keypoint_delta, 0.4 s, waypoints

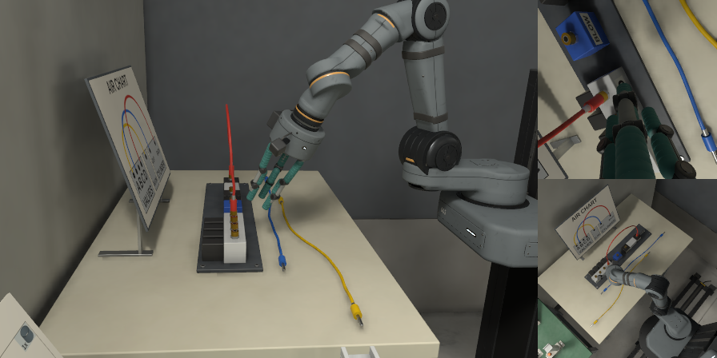R -8 335 1007, -42 88 22, 88 34 34, 30. Camera 442, 1 28 96, 100 -3 0

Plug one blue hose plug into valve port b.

R497493524548529445558516416
